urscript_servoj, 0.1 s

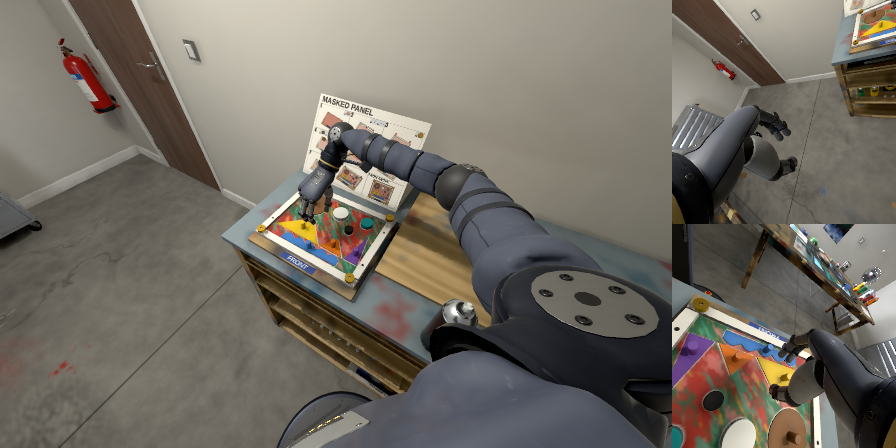R joints 65 41 -65 66 107 -86 -86, 566 -241 980, 1 0 -100, -26 97 0, 44, tips 15 17 124, 24 76 125, 6 76 125, -10 40 66, -21 39 59. L joints 72 108 -50 110 113 -73 -14, 376 482 1241, 0 -1 -100, -94 34 0, 34, tips 15 -22 124, 24 -72 126, 6 -71 125, -10 -40 66, -22 -39 60. Torso joints 789. Base. Head -30 49. Camera 118 -39 1498, 57 -33 -75, -50 -87 0
servoj([1.1294, 0.7206, -1.1300, 1.1476, 1.8608, -1.4954, -1.5050]) # right
rq_move(138) # right
set_thumb([0.015, 0.017, 0.124]) # right
set_index([0.024, 0.076, 0.125]) # right
set_middle([0.006, 0.076, 0.125]) # right
set_ring([-0.010, 0.040, 0.066]) # right
set_little([-0.021, 0.039, 0.059]) # right
servoj([1.2540, 1.8829, -0.8692, 1.9137, 1.9640, -1.2822, -0.2398]) # left
rq_move(165) # left
set_thumb([0.015, -0.022, 0.124]) # left
set_index([0.024, -0.072, 0.126]) # left
set_middle([0.006, -0.071, 0.125]) # left
set_ring([-0.010, -0.040, 0.066]) # left
set_little([-0.022, -0.039, 0.060]) # left
set_torso([0.789])
set_base([0.000, 0.000, 0.0000])
set_head([-0.5242, 0.8548])

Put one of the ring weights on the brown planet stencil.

servoj([1.0504, 0.8972, -1.0903, 1.3442, 1.9002, -1.5071, -1.5146]) # right
rq_move(137) # right
set_index([0.024, 0.077, 0.125]) # right
set_middle([0.006, 0.077, 0.125]) # right
set_ring([-0.010, 0.040, 0.065]) # right
servoj([1.2542, 1.8831, -0.8701, 1.9129, 1.9638, -1.2815, -0.2413]) # left
rq_move(164) # left
set_ring([-0.010, -0.040, 0.065]) # left
set_little([-0.021, -0.039, 0.060]) # left
set_base([0.000, 0.000, 0.0001])
